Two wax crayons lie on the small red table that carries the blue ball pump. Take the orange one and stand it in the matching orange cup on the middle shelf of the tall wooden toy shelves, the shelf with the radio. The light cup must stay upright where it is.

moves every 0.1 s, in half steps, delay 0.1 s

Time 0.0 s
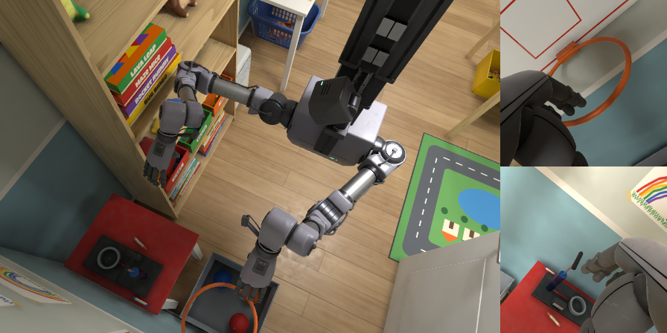C566 R446765355500600500457500410096t515488623i526605624m505606625r484606622l460602603e457758449 L513745269500600500543500590096t515512623i526395624m505394625r484394622l460398603e573758313

hold
Rm500498500
Rm500481499r501490501l500498501
Rm500456485r504458494l505476507
Rm500445462r505437467l511447495
Ri500499500m500460456r503450447l512440467
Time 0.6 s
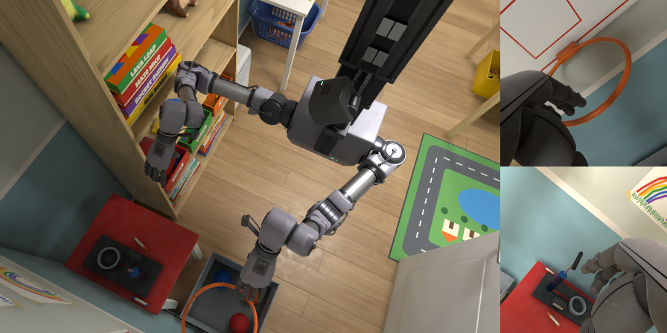C566 R446765355500600500457500410086t515488623i526605624m505572617r487576620l464586609e457758449 L513745269500600500543500590096t515512623i526395624m505394625r484394622l460398603e573758313

Rr501479458l507463454
Rr500496480l501490466
Ri500501500m500499494r500499493l499502485
Ri500499501m500500495r500500495l500501494
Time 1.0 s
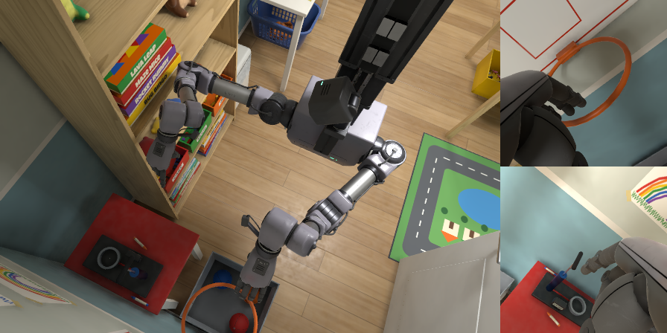C566 R446765355500600500457500410071t515488623i526604625m505543579r489539571l473537564e457758449 L513745269500600500543500590096t515512623i526395624m505394625r484394622l460398603e573758313

R497504489496498499500t500503501i499492501e494524486 L504498496499498501500
R490512470490498496500t500507501i499488501e489550472 L511492489496496504500
R474522452483498492500t500510501i499488500e486576449 L520488480493494507500
R455528441477502492500t500511500i499490495e487594434 L527484473492492509500
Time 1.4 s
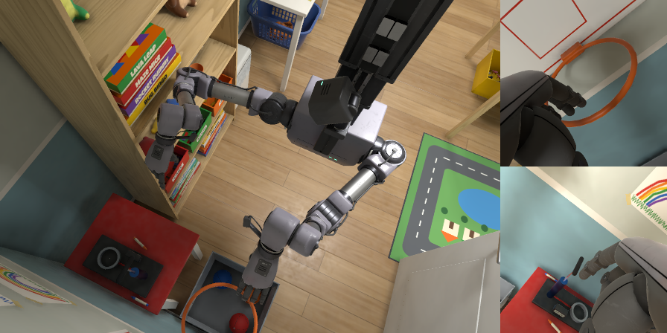C566 R444767351502600495458496409061t515493624i525594626m505544574r489540567l473538560e456763446 L514744268498600498541503591096t515512623i526395624m505394625r484394622l460398603e574758313

R438530441479506493500t500510498i499490491e494598426 L535480467490490510500
R429532449483512494500t500510493i499490487e501582431 L542476466487488513500
R422538459486516494500t500510489i499491489e507564436 L548476466486488514500
R419544468490516496500t500510486i499491493e511556443 L552476467486486514500
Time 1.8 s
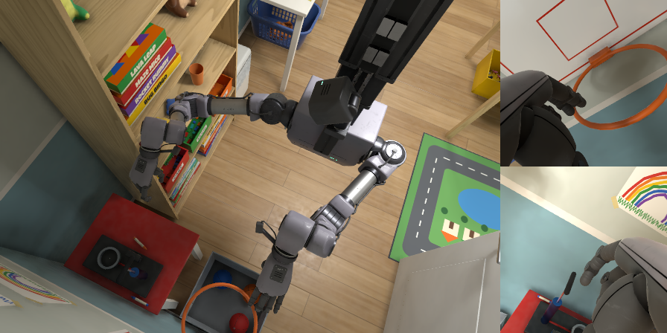C566 R431773339508598480452486413040t515507620i524580614m505544574r489540567l473538560e455782431 L522739261490599489533514593096t515512623i526395624m505394625r484394622l460398603e577761310

R422548473494518497500t500510490i499491497 L552476470484486513500
R421552478497520497500t500510495i499494499 L554476472484486513500
R424558483500520497500t500511499i499495500 L557480474484486513500
R428562487501518496500t500505500i500496500 L557478477483486511500
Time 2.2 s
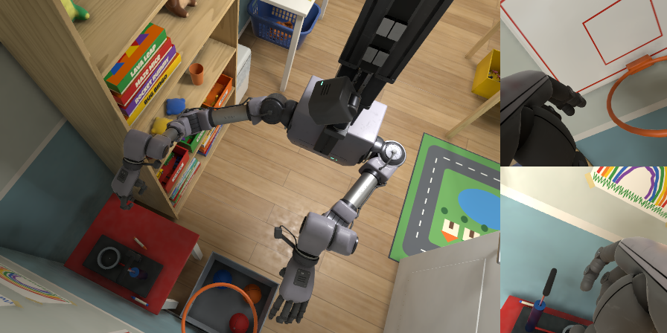C566 R414784333509596475441485421022t515520608i523570609m505544574r489540567l473538560e457793419 L533734254482595476521528594096t515512623i526395624m505394625r484394622l460398603e581767306

R431568490504518496500t500502500 L558480481484486510500
R434570493506520494500t500501500i500498500 L561480484484486510500
R441574494507520496500 L555484487484488510500
R442580496507518496500t500500499 L548484491486488509500
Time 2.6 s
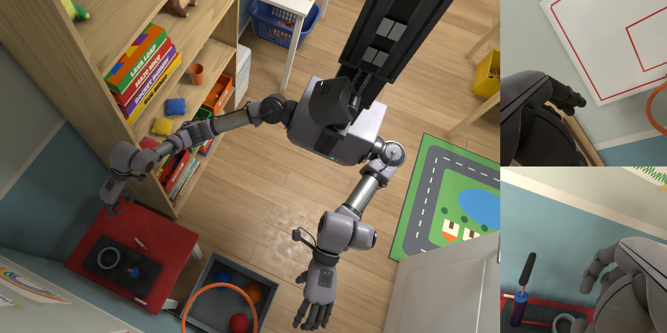C566 R399801330511597477429492430015t515525609i523566610m505544574r489540567l473538560e461800406 L547729249476589461508542591096t515512623i526395624m505394625r484394622l460398603e586773302

R446582497507516496500t500502499i500496499m500500499r500500499l500500499 L537488494490490507500
R450584499507518496500t500501500i500500501m500500501 L530492496493494504500
R456586496508518494500t500501500i500499500m500500501 L518496499496496501500
R463586494507516496500t500501500i500502500
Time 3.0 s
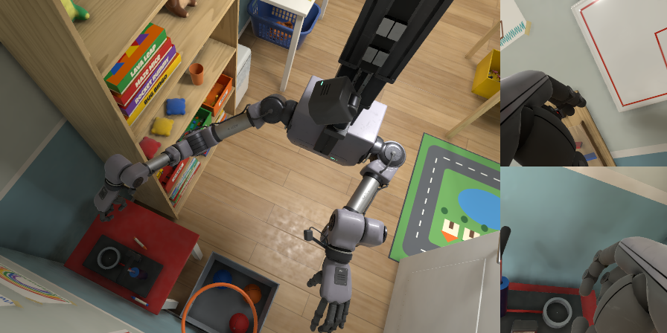C566 R389819329514597481421499438013t516526608i522565610m505543575r489540566l473538559e463802397 L554727248475586454501547588096t515512623i526395624m505394625r484394622l460398603e589776301

R466582492504514496500t500501500
R475570492503514497500
R480554492501512499500 L500500500
R486540492499508499500
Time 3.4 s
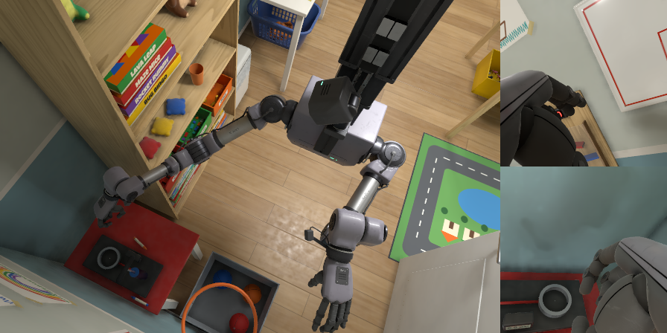C566 R384834327515597482416503445013t516527608i523566609m505544575r489540566l473538559e465801391 L554727248476586454501547588096t515512623i526395624m505394625r484394622l460398603e589776301

R490524493497506500500
R496510499
hold
R499500501
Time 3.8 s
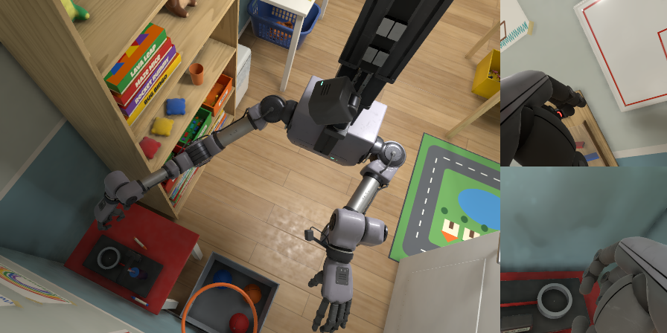C566 R382838326515597481415503448013t516527608i523566609m505544575r489540566l473538559e466801388 L554727248476586454501547588096t515512623i526395624m505394625r484394622l460398603e589775301

hold
hold
R500502500 L500502500
R500510500e499508499 L500510500e500510500
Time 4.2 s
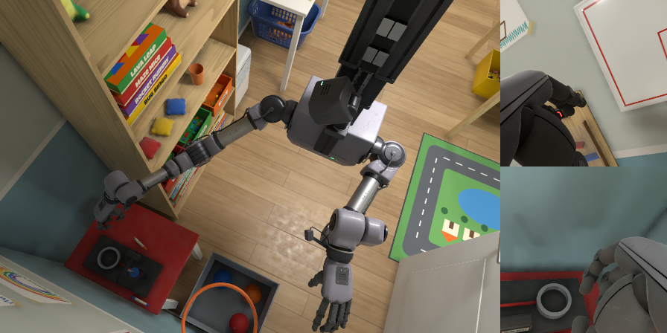C566 R382838326515597481414503448013t516527608i523566609m505544575r489540566l473538559e466800388 L554727248476586454501547588096t515512623i526395624m505394625r484394622l460398603e589776301

R500520500e500518500 L500520500e500520500
R501528501e500530500 L500528500e501528499
R501536501e500536500 L500534500e500536500
R500544500e501540499 L500544500e500544500
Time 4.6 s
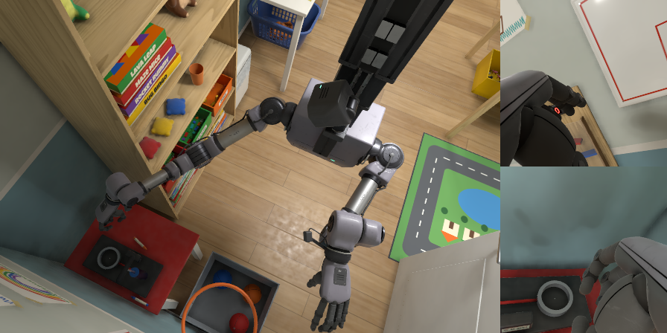C566 R382843326515597481415503448013t516527608i523566609m505544575r489540566l473538559e466804388 L554732248476586454501547588096t515512623i526395624m505394625r484394622l460398603e589779301

R500550500e500540497 L500550500e500550503
R500544500e500540497 L500546500e500546500
R500538500e500540500 L500538500e500540500
R500536500500500500500e499538499 L500538500e500538500
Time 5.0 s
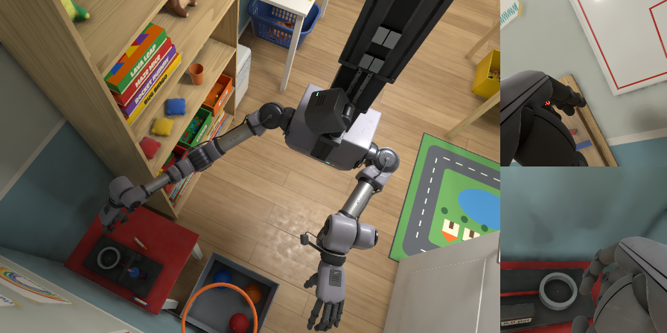C566 R382854326515597481414503448013t516527608i523566609m505544575r489540566l473538559e466815388 L554743248476586454501547588096t515512623i526395624m505394625r484394622l460398603e589791301

R500540500e499538499 L500540500e500540500
R500540500e499540499 L500540500e500540500
R500540500e500540500 L500540500e500540500
R500538500e500540500 L500538500e500540500
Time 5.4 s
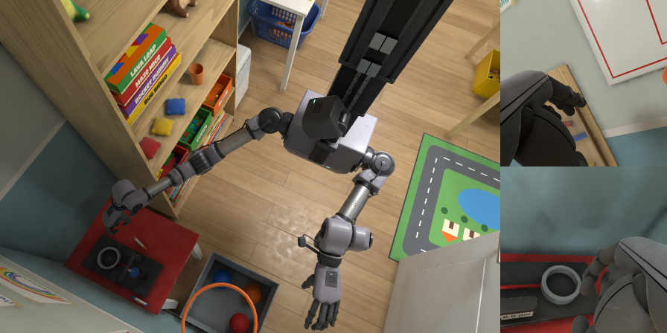C566 R382862326515597481415503448013t516527608i523566609m505544575r489540566l473538559e466821388 L554750248476586454501547588096t515512623i526395624m505394625r484394622l460398603e589798301

R500538500e500540500 L500538500e500538500
R500540500e500540500 L500540500e500540500
R500540500e500540500 L500540500e500540500
R500540500e500540500 L500540500e500540500
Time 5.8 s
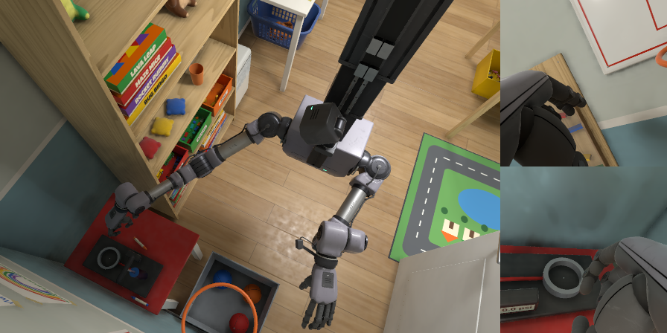C566 R382870326515597481414503448013t516527608i523566609m505544575r489540566l473538559e466830388 L554759248476586454501547588096t515512623i526395624m505394625r484394622l460398603e589806301

R500538500e500540500 L500538500e500538500
R500540500e500540500 L500540500e500540500
R500540500e500540500 L500540500e500540500
R500536500e500538500 L500536500e500536500
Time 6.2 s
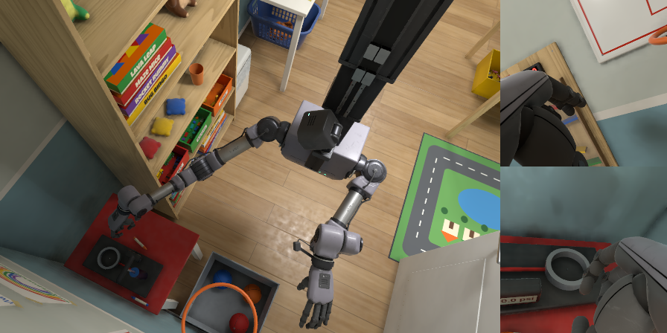C566 R382879326515597481414503448013t516527608i523566609m505544575r489540566l473538559e466839388 L554768248476586454501547588096t515512623i526395624m505394625r484394622l460398603e589815301

R500538500e500538500 L500538500e500538500
R500536500e500536500 L500536500e500536500
R500536500e500536500 L500536500e500536500
R500536500e499538499 L500536500e500536500
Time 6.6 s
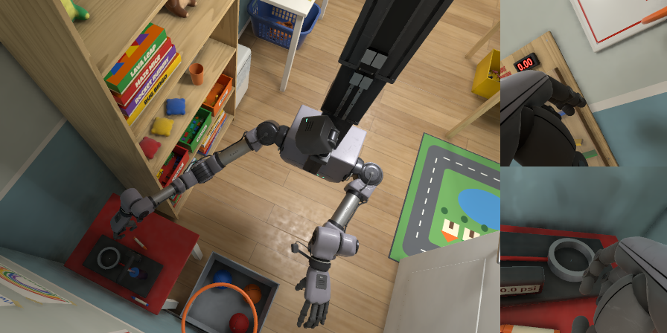C566 R382887326515597481415503448013t516527608i523566609m505544575r489540566l473538559e466847388 L554776248476586454501547588096t515512623i526395624m505394625r484394622l460398603e589823301

R500540500e500540500 L500540500e500540500
R500540500e500540500 L500540500e500540500
R500540500e500540500 L500538500e500540500
R500536500e500538500 L500536500e500536500
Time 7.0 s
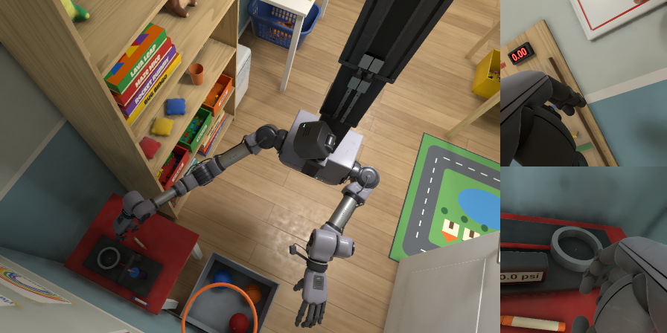C566 R382896326515597481415503448013t516527608i523566609m505544575r489540566l473538559e466857388 L554785248476586454501547588096t515512623i526395624m505394625r484394622l460398603e589834301

R500534500e500538500 L500534500e501534499
R500524500e497534500 L500524500e501526496
R500514500e499522499 L500514500
Re500508500 L500506500
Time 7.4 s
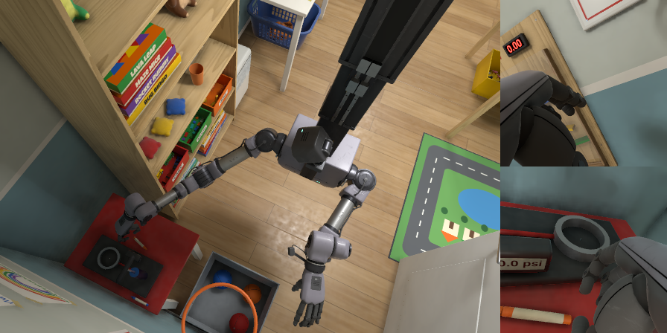C566 R382902326515597481415503448013t516527608i523566609m505544575r489540566l473538559e466863388 L554791248476586454501547588096t515512623i526395624m505394625r484394622l460398603e589839301

hold
hold
hold
R500504500
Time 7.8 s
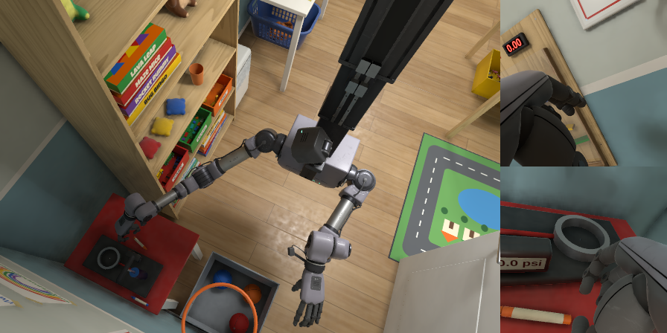C566 R382902326515597481414503448013t516527608i523566609m505544575r489540566l473538559e466864388 L554791248476586454501547588096t515512623i526395624m505394625r484394622l460398603e589839301

R501506499
R501510499
R501512499 L500500500
R503512497
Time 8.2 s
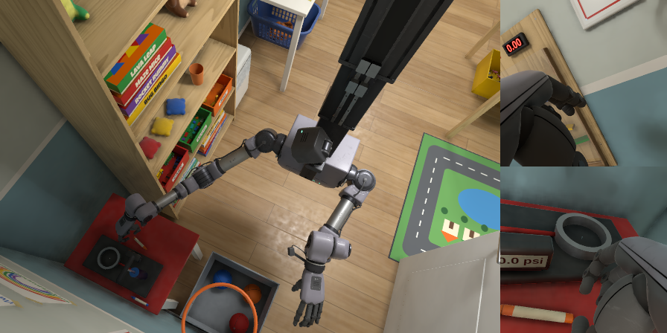C566 R383904326515597481414503448013t516527608i523566609m505544575r489540566l473538559e466865388 L554791248476586454501547588096t515512623i526395624m505394625r484394622l460398603e589839301

R503510497
R503510497
R503510497
R503512497
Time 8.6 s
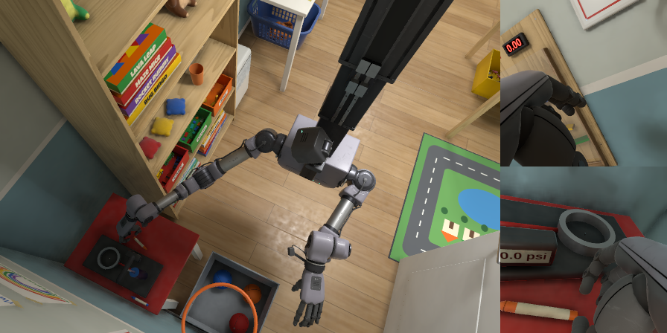C566 R383906325515597481414503448013t516527608i523566609m505544575r489540566l473538559e467866387 L554791248476586454501547588096t515512623i526395624m505394625r484394622l460398603e589839301

R503512500
R503510500
R501510499
R503512497
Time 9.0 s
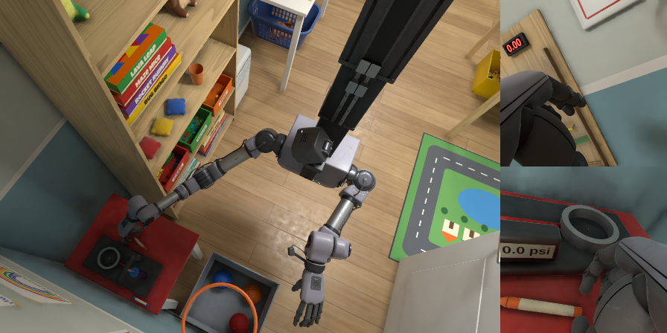C566 R384908325515597481415503448013t516527608i523566609m505544575r489540566l473538559e468866387 L554791248476586454501547588096t515512623i526395624m505394625r484394622l460398603e589839301

R501510499
R500510500
R500512500
R500512500
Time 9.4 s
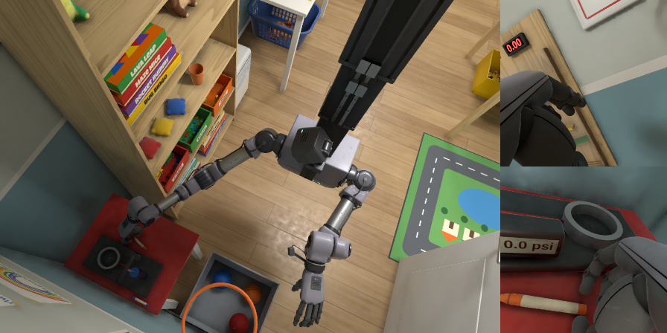C566 R384910325515597481415503448013t516527608i523566609m505544575r489540566l473538559e468867387 L554791248476586454501547588096t515512623i526395624m505394625r484394622l460398603e589839301

R500512500
R500510500
R500510500
R500512500
